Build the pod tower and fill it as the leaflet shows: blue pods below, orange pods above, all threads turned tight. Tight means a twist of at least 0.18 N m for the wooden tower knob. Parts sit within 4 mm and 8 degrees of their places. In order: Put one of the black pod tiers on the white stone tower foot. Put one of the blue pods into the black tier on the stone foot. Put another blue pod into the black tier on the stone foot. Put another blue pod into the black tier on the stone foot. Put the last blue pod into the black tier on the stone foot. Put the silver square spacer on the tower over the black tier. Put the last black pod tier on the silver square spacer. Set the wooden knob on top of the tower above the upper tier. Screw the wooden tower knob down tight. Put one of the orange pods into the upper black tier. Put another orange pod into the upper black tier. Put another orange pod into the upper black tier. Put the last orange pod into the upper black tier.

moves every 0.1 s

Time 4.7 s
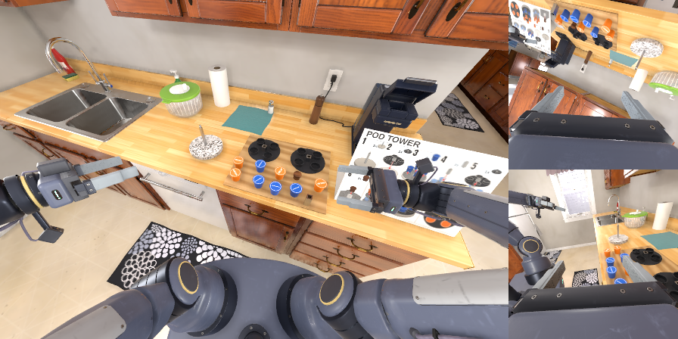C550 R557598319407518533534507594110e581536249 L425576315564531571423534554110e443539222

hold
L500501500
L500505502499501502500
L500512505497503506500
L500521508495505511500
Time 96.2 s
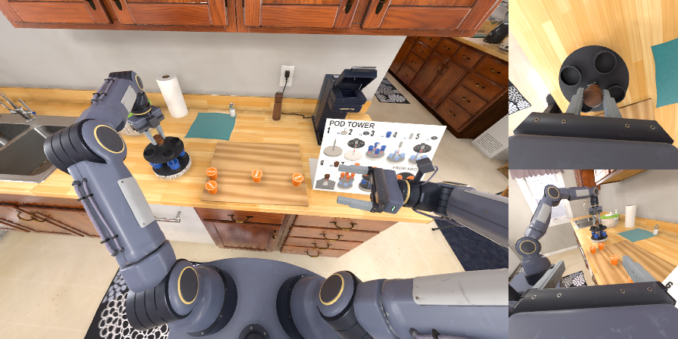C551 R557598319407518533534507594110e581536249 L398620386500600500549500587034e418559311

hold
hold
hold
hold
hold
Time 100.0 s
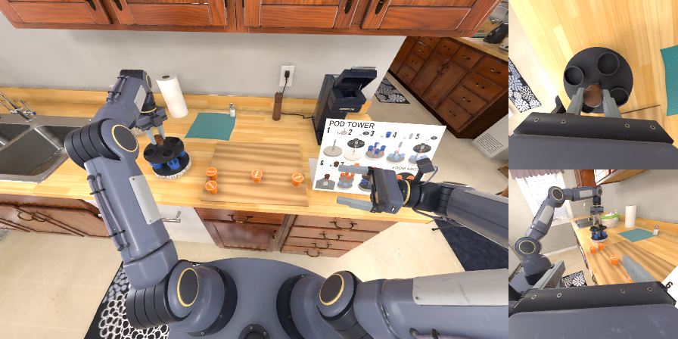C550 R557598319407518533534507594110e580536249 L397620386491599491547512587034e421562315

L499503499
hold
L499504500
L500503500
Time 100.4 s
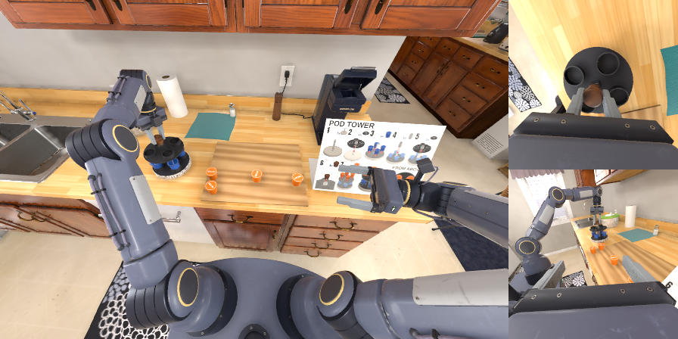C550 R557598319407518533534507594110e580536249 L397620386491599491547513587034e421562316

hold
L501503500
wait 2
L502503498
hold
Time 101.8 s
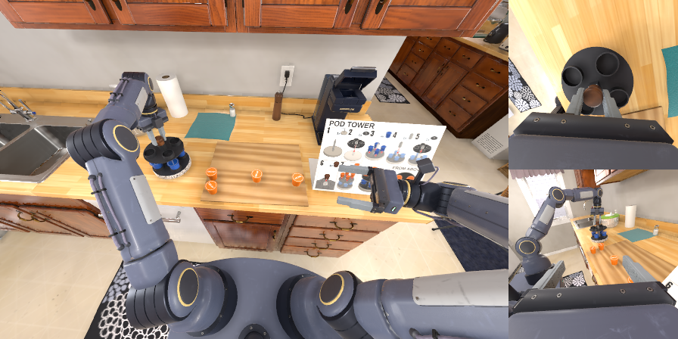C550 R557598319407518533534507594110e580536249 L397622387491599491547513587034e421562316

L500505499500500500500
hold
L500504499499501500500
hold
L500503499499500500500
hold
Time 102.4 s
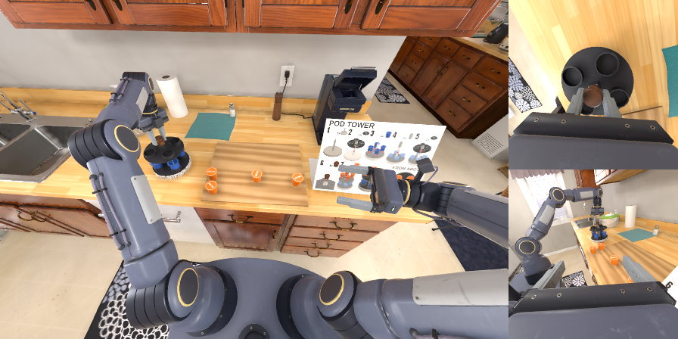C550 R557598319407518533534507594110e580536249 L398622387491599490548513587034e421562316

L500500499500500500500
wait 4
L500500499500500500510
hold
hold
hold
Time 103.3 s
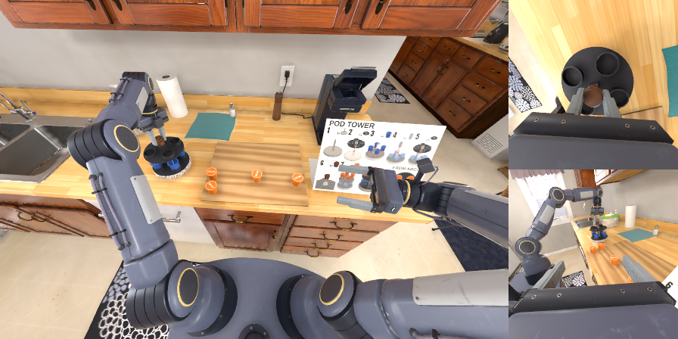C551 R557598319407518533534507594110e580536249 L398622387491599490548513587039e422562316

hold
hold
L500498499502500499500
L500498499504500496500
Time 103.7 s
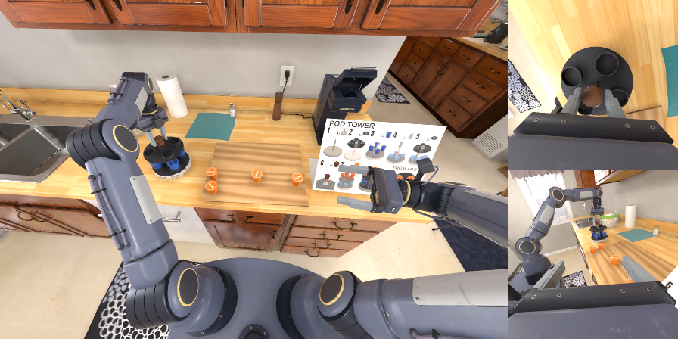C551 R557598319407518533534507594110e580536249 L398622387492599492548511587044e421562315

L500498499506500494500
L500498499507500494500
L501498499506500495500
hold
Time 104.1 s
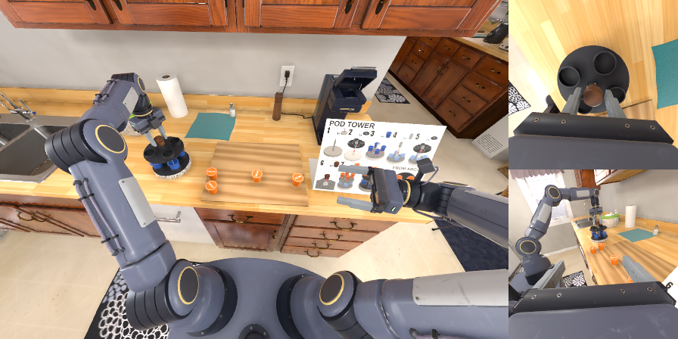C551 R557598319407518533534507594110e580536249 L398622387500600500549500587044e418559311

hold
hold
L500500499500500500485
hold
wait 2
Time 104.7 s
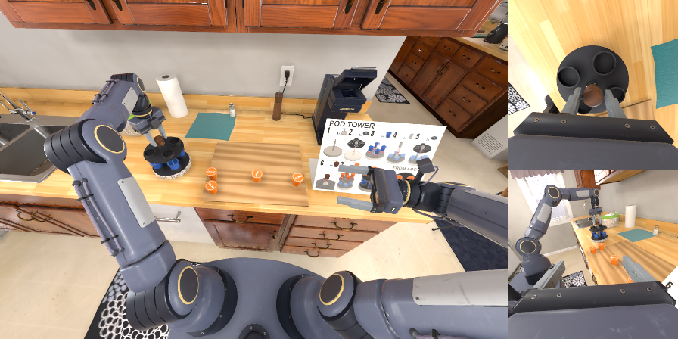C551 R557598319407518533534507594110e580536249 L398622387500600500549500587038e418559311

hold
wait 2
L500499499500500500494
L500499499500511500500
L500499499500532500500
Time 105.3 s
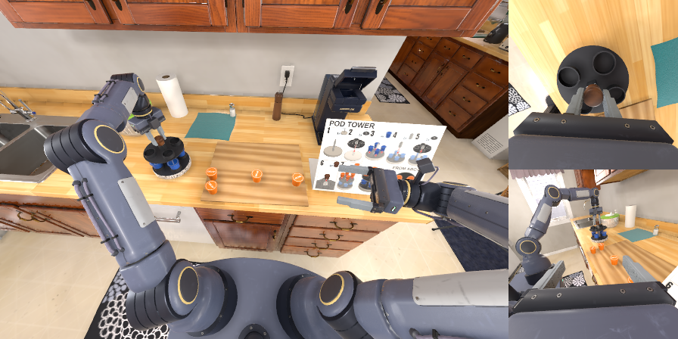C551 R557598319407518533534507594110e580536249 L398622387500600500553500585034e418559311

L500499499500547500500
L500499499500553500500
L500499499500553500500
L500499499500553501500
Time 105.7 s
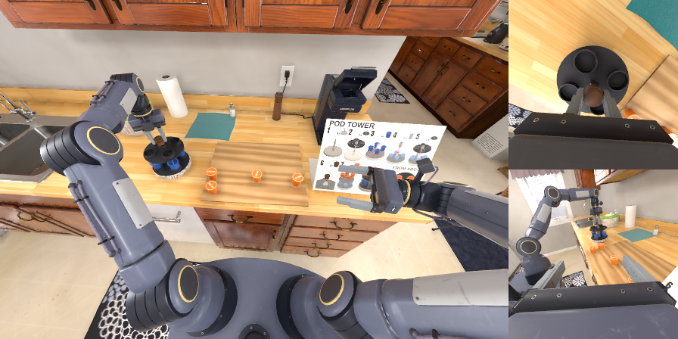C551 R557598319407518533534507594110e580536249 L398622387500600500596500529034e415560310

L500499499500553501500
L500499499500554500500
L500499499500553501500
L501498499500553501500
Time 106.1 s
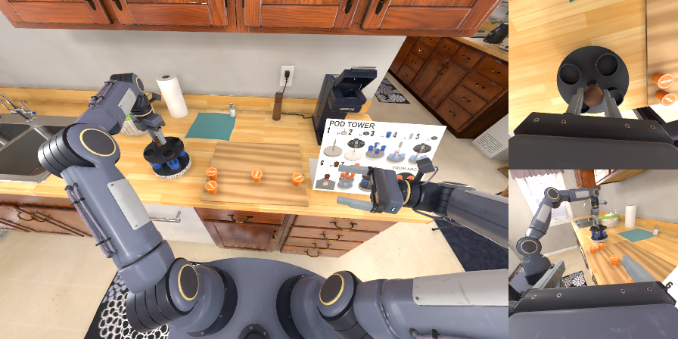C551 R557598319407518533534507594110e580536249 L398622387500600500589500454034e413561310

L501498499500552500500
L501498499501553500500
L501498499501554500500
L501498499500553500500
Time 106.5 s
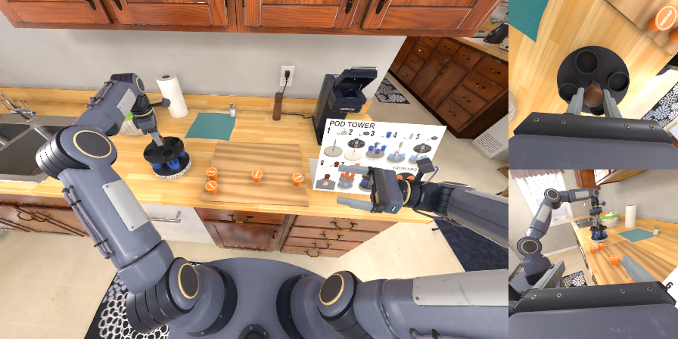C551 R557598319407518533534507594110e581536249 L398622387500600499532499405034e411562309

L501498499500553500500
L501498499501553500500e492505499
L501498499501554500500
L501498499500553500500
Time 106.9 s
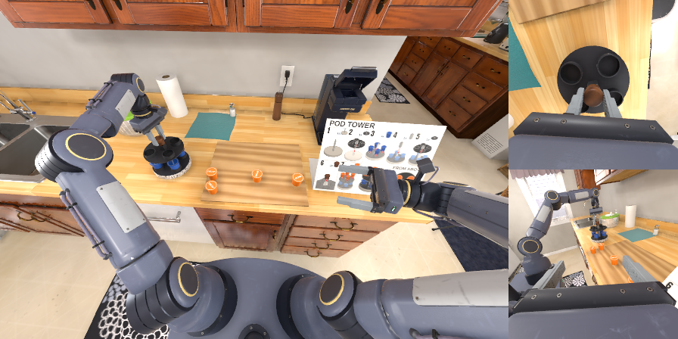C551 R557598319407518533534507594110e581536248 L398622387500600499458500409034e408564309

L501498499500553500500
L501498499501554500500
L500498499501542500500
L500498499500521500500
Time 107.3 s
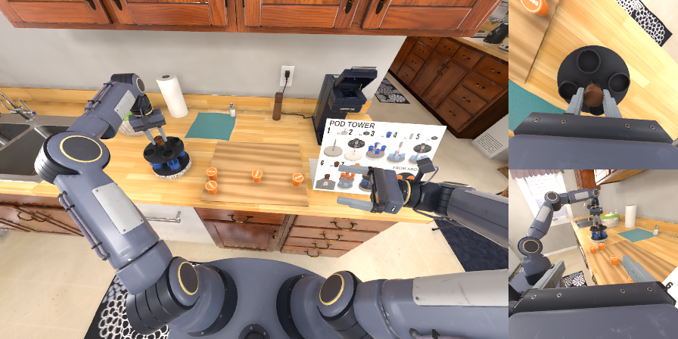C551 R557598319407518533534507594110e581536249 L398622387500600500409500459034e407565309

hold
L501498499500501500500
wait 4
L501497498
hold
hold
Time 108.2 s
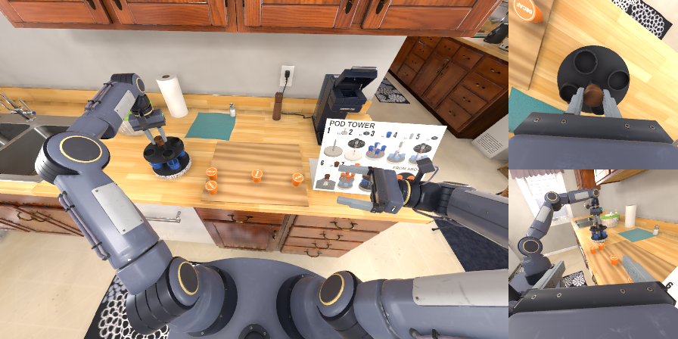C551 R557598319407518533534507594110e581536248 L398622387500600500407500464034e407565309

L501496498500500500510
L501496498500500500509
hold
hold
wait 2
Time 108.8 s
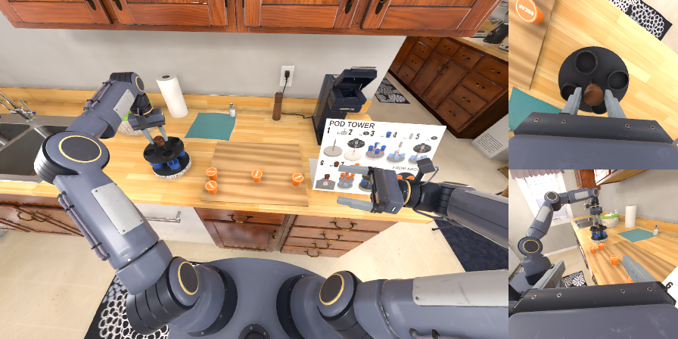C550 R557598319407518533534507594110e580536249 L398621387500600500407500464043e407565309

L500501500500488500500
L500500499500467500500
L500500499500451500500
L500499499500446500500
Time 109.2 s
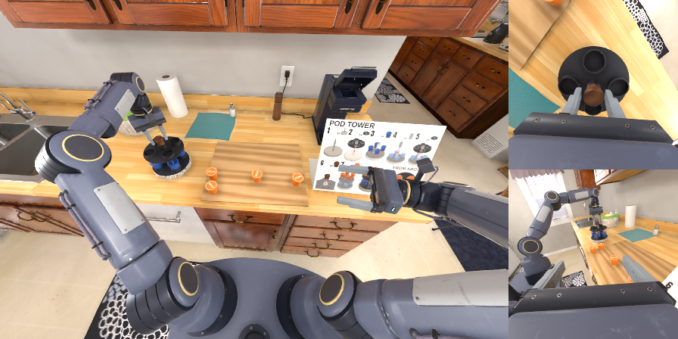C551 R557598319407518533534507594110e580536249 L398622387500600500428500431043e408564309

L500499499500444500500
L500499499501444500500
L500500499501444500500
L500499499500445500500e502499501
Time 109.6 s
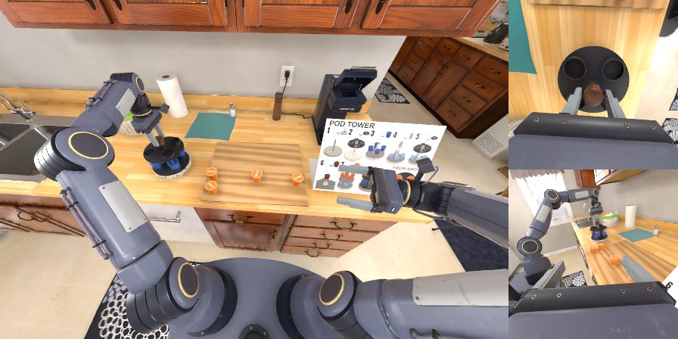C551 R557598319407518533534507594110e580536249 L398622387500600500500500400043e410562309

L501499499500444499500
L500499498500444499500
L500499498500445500500
L500499499500445500500
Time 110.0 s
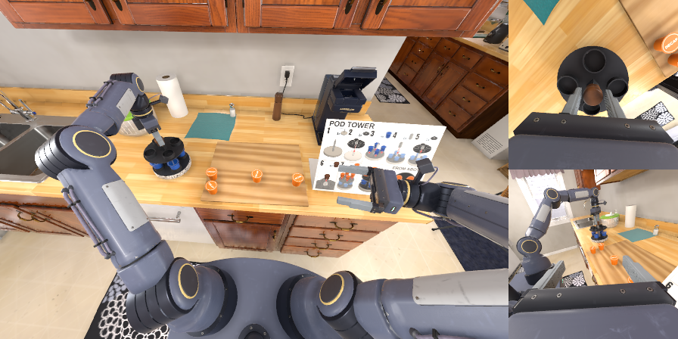C551 R557598319407518533534507594110e581536249 L398622387500600500572500431043e412562309

L501499499500445500500
L500499499500445500500
L500499499500446500500
L500499499500446499500
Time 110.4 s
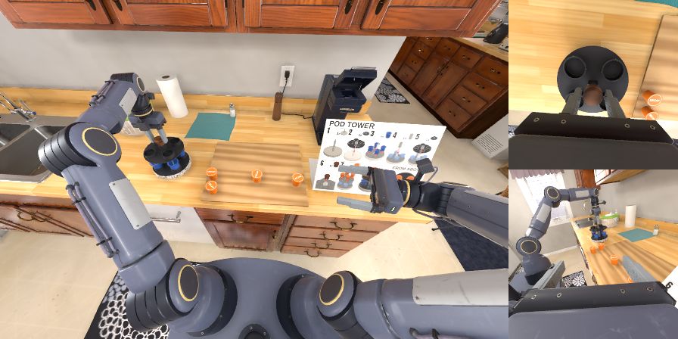C551 R557598319407518533534507594110e581536249 L398622387500600500600500503043e415560310

L501499499500444499500
L500499499500444500500
L500499499500445500500
L500500499500444500500
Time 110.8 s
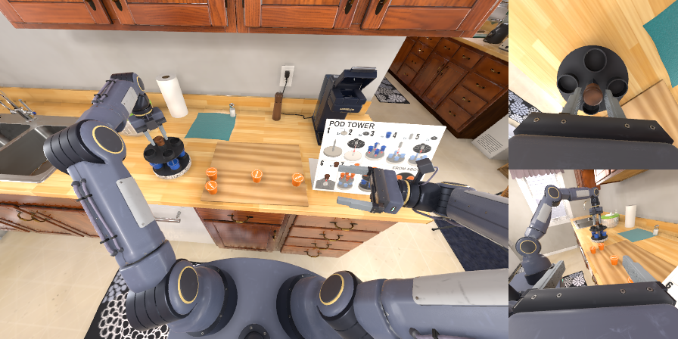C551 R557598319407518533534507594110e580536249 L398622387500600500567500574043e418559311

L500500499500445500500
L500499499500445500500
L500499499501444500500
L500499498501444500500
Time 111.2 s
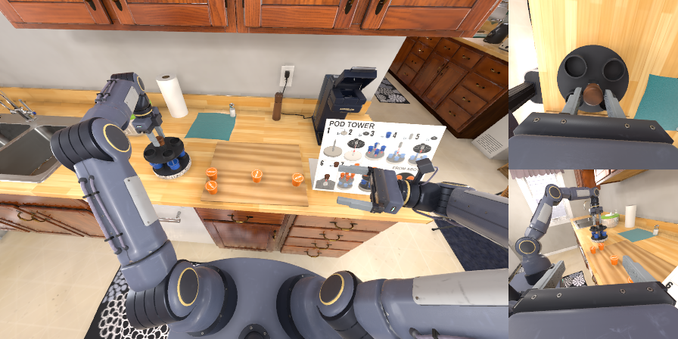C551 R557598319407518533534507594110e580536249 L398622387500600500495500600043e421558312

L500499498500444500500
L500499499500445500500e504501503
L501499499500445500500
L500499499500445500500
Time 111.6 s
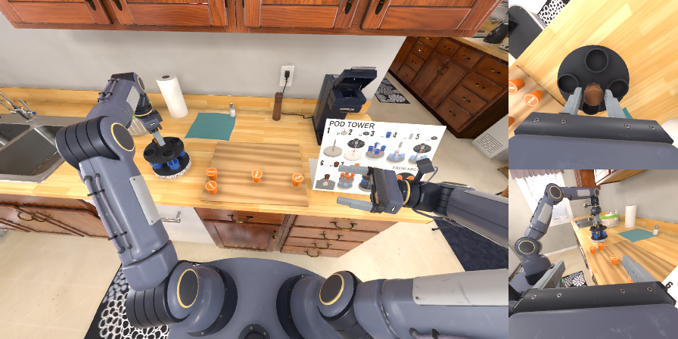C551 R557598319407518533534507594110e581536249 L398622387500600500425500566043e423558312

L500499499500444500500
L500500499500444500500
L500499499501456500500
L500499499501479500500
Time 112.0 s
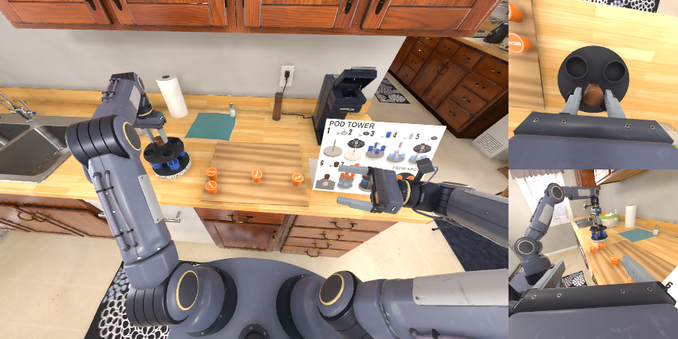C551 R557598319407518533534507594110e580536249 L398622387500600500400500497043e426558314

L500499498500494500500
hold
hold
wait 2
L499500499
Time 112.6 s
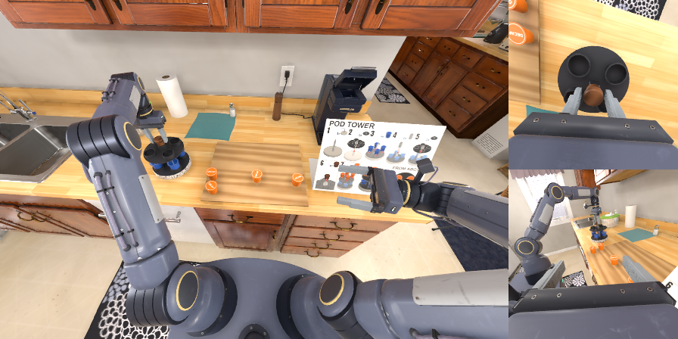C551 R557598319407518533534507594110e580536249 L398622387500600500400500491043e426558314

hold
L500500499
hold
hold
L500499499500500500486
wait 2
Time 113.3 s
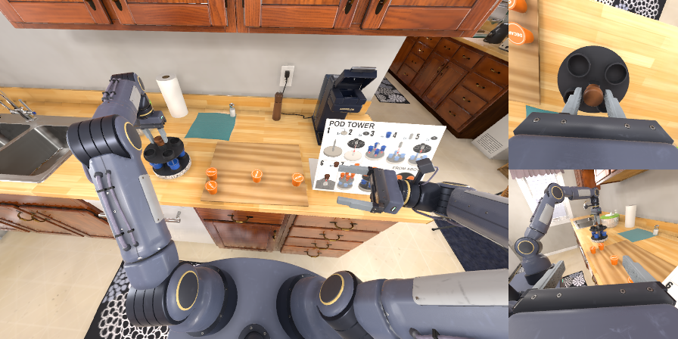C551 R557598319407518533534507594110e580536249 L398622387500600499400500492043e426558314

hold
hold
hold
L500499499500504500500
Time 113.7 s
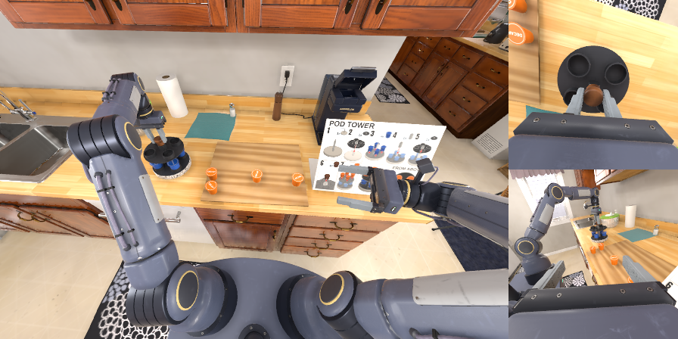C551 R557598319407518533534507594110e580536249 L398622387500600499400500492034e426558314

L500499499500522500494
L500499499501542500500
L500499499500552500500
L500499499500556500500
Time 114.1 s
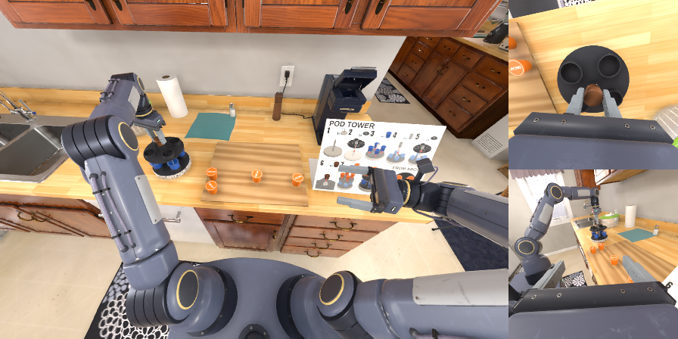C551 R557598319407518533534507594110e580536249 L398622387500600500409500541034e424558313

L500499499500555500500
L500499499500555500500
L500499499500554500500
L500499498500556500500
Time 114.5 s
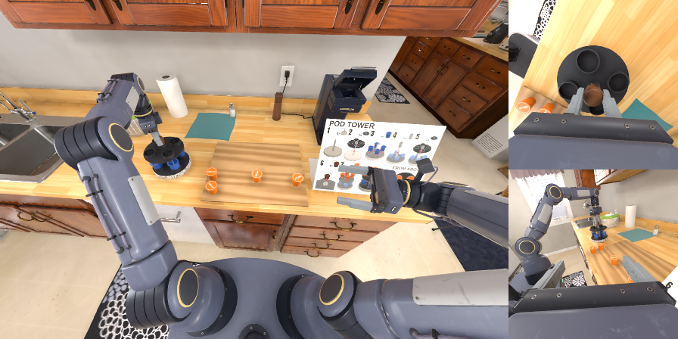C551 R557598319407518533534507594110e580536249 L398622387500600500465500593034e422558312

L500499498500556500500
L500499498500555500500
L500499498500554500500
L500499498500556500500
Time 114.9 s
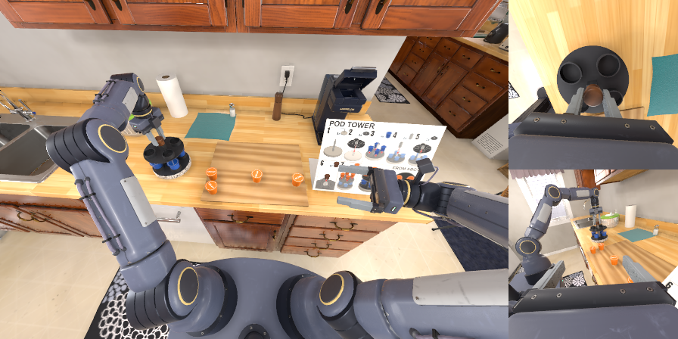C551 R557598319407518533534507594110e580536249 L398622387500600500543500590034e419559311

L500499498500555500500
L500499498500555500500
L500499498500555500500e491505499
L500499498500556500500
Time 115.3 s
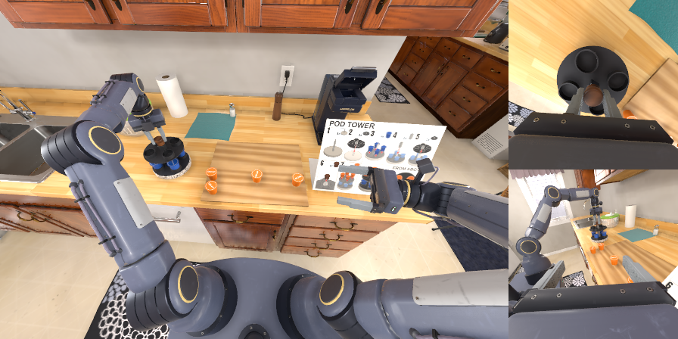C551 R557598319407518533534507594110e580536248 L398622387500600500595500532034e416560310

L500499498500554501500
L500499498500554501500
L500499498500556500500
L500499498500555500500
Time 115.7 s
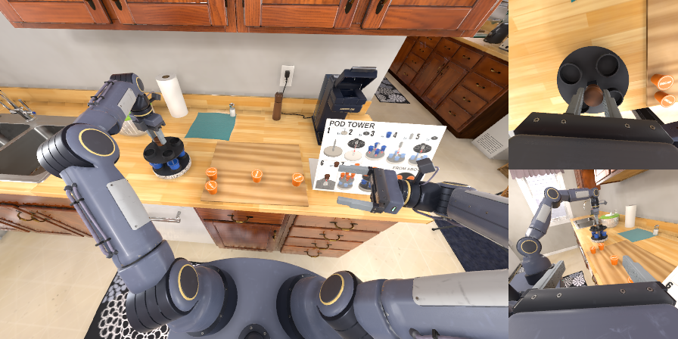C551 R557598319407518533534507594110e580536248 L398622387501600500589499455034e413561309

L500498498500555501500
L500498498500555501500
L500498498500556501500
L500498498500555500500
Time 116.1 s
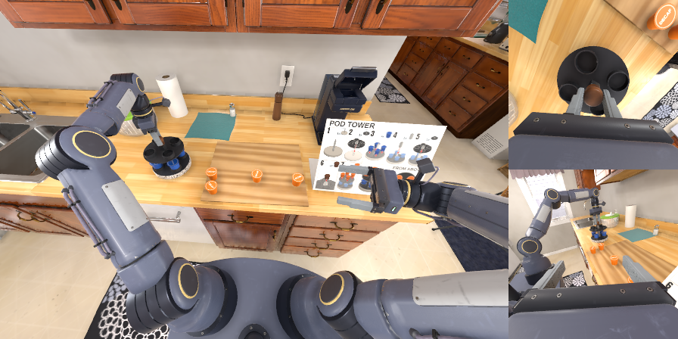C551 R557598319407518533534507594110e580536248 L398622387500600500530499405034e411562309

L500498498500555500500
L500498498501555500500
L500498498501555500500e492505499
L500498498500555500500
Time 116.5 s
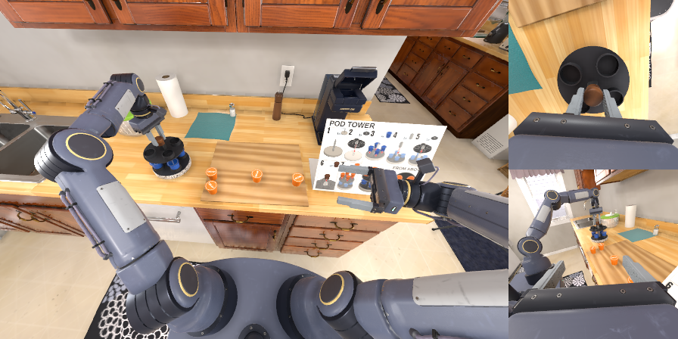C551 R557598319407518533534507594110e580536248 L398622386500600500463500407034e408564309

L500498498500556500500
L500498499501551500500
L500498499500534500500
hold
